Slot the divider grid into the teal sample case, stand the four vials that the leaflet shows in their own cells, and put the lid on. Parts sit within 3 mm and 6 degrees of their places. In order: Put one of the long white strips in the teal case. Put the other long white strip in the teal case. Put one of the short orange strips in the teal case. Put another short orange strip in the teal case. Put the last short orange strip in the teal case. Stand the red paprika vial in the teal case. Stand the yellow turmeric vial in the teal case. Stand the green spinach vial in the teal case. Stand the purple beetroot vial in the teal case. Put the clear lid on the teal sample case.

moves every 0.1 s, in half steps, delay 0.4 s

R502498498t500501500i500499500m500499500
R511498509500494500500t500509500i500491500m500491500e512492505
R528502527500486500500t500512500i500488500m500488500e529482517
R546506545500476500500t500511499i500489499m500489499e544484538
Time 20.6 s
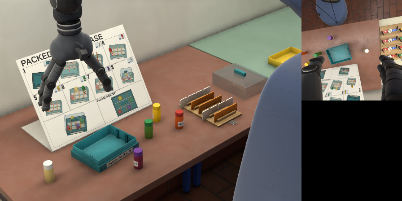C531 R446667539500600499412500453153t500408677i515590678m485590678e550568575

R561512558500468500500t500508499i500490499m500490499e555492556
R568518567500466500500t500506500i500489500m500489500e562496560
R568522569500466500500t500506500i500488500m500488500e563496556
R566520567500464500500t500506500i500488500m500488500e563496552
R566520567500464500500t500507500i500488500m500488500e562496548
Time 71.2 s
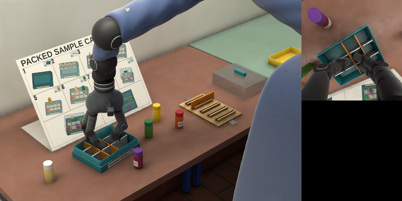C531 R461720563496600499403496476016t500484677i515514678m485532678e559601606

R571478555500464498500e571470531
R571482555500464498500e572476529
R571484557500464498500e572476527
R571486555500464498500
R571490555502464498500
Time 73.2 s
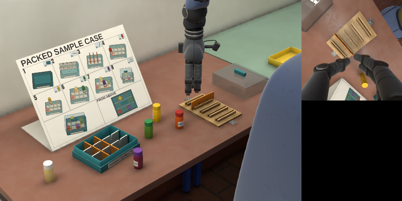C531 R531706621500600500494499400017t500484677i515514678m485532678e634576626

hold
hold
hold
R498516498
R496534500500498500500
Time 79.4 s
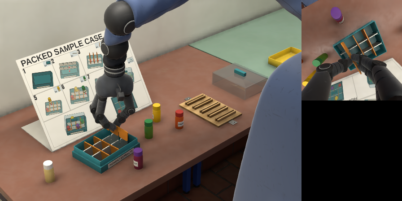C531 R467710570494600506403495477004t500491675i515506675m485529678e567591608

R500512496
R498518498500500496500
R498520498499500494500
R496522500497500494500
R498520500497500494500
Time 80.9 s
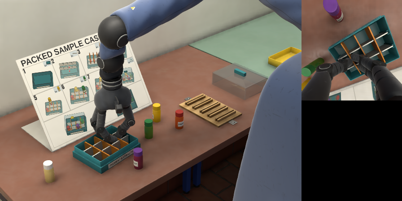C531 R468721570499600503403500477004t500491675i515506675m485529678e562599608

Rt500502501i500500501m500497501
Rt500508501i500497500m500495501
Rt500506500
Rt500502500m500498500
hold
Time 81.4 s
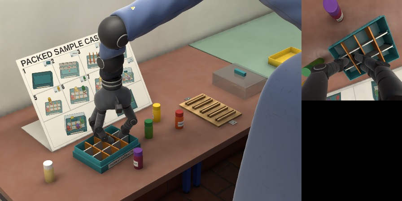C531 R467721570499600503403500477025t500480676i515517678m485537677e562599608

Rt500498500
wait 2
R500472498t500492500i500508500m500490500e505480494
R508446501t500484500i500517500m500498500
R533434513i500515500
R562440528e565444518
R583450540498500500500e582432520
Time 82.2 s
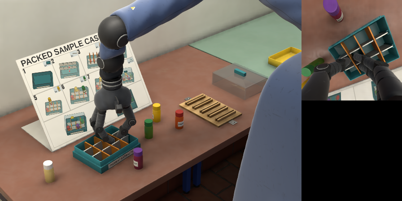C531 R468721570499600503403500477017t500484677i515514678m485533678e562599608

R590464541e590450529
R592476543e593476539
R594482545498500498500e594488541
R594488543e595494539
R594494543498502498500e593498535
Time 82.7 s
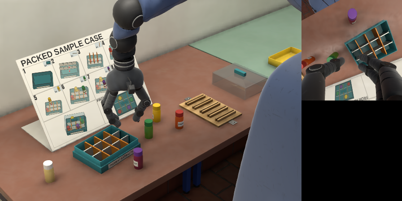C531 R479707576499600503403500476039t500468677i515530678m485530678e576584611

R592500543e593500531
R587506539498500498500e586506528
R566514528e560512522
R542520520
R519514508
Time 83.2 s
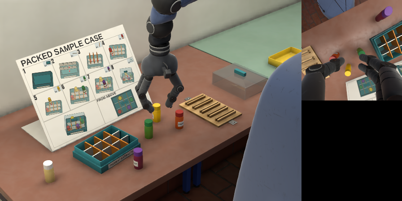C531 R505703588499600501403499477040t500468677i515530678m485530678e603580621

hold
hold
hold
hold
hold
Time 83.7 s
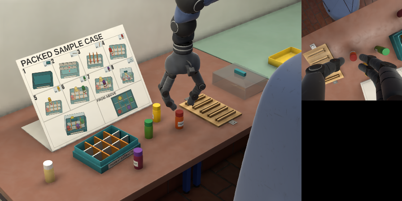C531 R521707596499600500403499477040t500468677i515530678m485530678e618582627

R496516498t500506500i500495500m500495500
R494534495498500498500
R496540496m500495500
R498534498t500504499
R500518498t500500499i500499500
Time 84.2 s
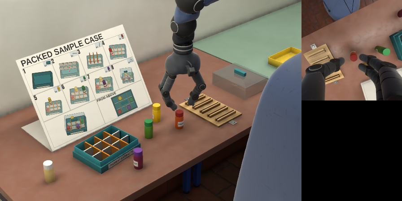C531 R521707596499600501403500477040t500468677i515530678m485530678e618582626

Ri500499500
Rt500499500
hold
hold
hold
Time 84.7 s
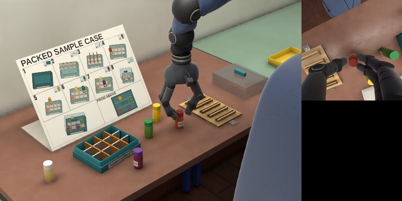C531 R520716596501600500403500477028t500475676i515525678m485525678e614588629

Rt500508500i500492500m500491500
Rt500501500i500499500m500499500
Rt500505499i500496499m500496499
Rt500504500i500495500m500499500
Ri500496500m500499500
Rt500498501i500496501
Rt500502499i500499499m500496499
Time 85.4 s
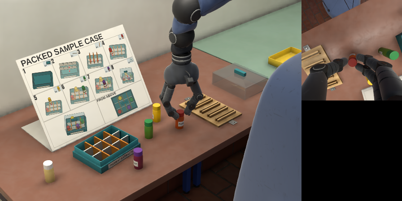C531 R520715595500600500403500477020t500478676i515521678m485521678e614588629

Rt500507497i500496498m500493498
Rt500509497
Ri500495498m500494498
R501488490m500493498e502490496
R506468478
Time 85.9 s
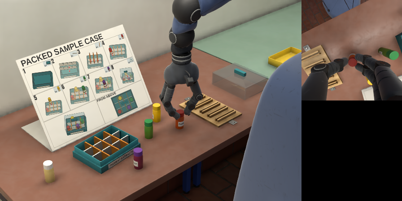C531 R520715595500600500403500477018t500479677i515518678m485520678e614588629

R498452460t500508497
R478448438i500495498
R455454425t500509497i500494498m500492497e446472473
R439460426e431476467
R428466431t500510496i500493498m500491497e425484467
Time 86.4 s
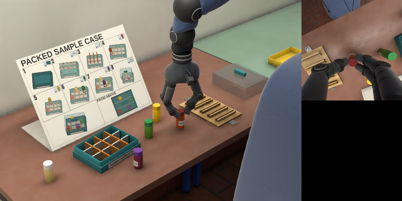C531 R521713594500600500403500477015t500481676i515518677m485520678e615585628

R424472434e421490464
R420476436e419494462
R416480438e417498460
R413484439m500490497e418500458
R413488441e420504456
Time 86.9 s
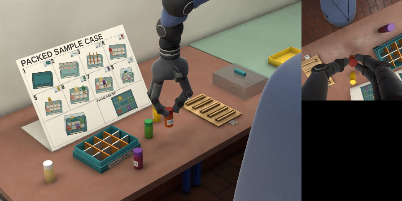C531 R510702577500600500403500477015t500481676i515518677m485519678e600578619

R411492443e420508452
R411496445e420510450
R413502445e421514448
R415512448e423520448
R428522457
